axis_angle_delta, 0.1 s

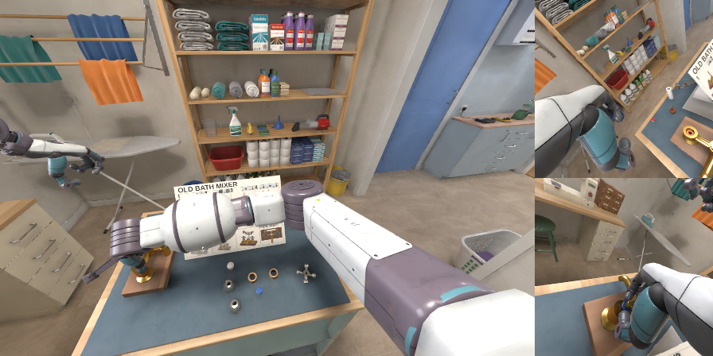R 517 358 108, -1 1 -100, 74 67 0, 8, tips 24 37 132, 27 77 134, 9 54 87. L 722 502 341, -1 0 -100, -92 40 0, 24, tips 24 -28 133, 25 -89 135, 9 -54 92. Base. Camera 123 -16 708, 79 -15 -59, -18 -98 0

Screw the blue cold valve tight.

right position: -0.1 -0.2 0.0; rotation: -0.02 -0.01 -1.00 28.0; gripper: 0.0; thumb: 0.2 1.2 -0.4; index: 0.2 -1.3 -0.5; middle: 0.0 0.0 -0.4
left position: 0.0 0.0 0.0; gripper: 2.4; thumb: 0.0 0.0 0.0; index: 0.0 0.0 0.0; middle: 0.0 0.0 0.0
base: 0.0 0.0 0.0
